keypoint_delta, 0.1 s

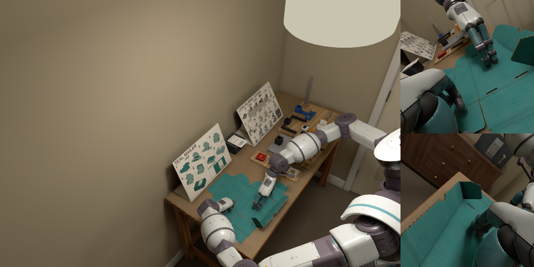R 254 1483 1047, -9 99 5, -66 -2 -75, 119, tips 21 -11 151, 30 130 153, 6 130 155. L 33 1489 966, 6 99 9, -61 11 -79, 25, tips 24 -28 131, 25 -92 135, 8 -54 93. Base. Camera 1493, -5 66 75, 100 8 0

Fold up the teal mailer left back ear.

R500514500496497493516502510t499503501i500500501m503494502 L503511507498500495503500503t500502502i500500500m500500500 B500500500
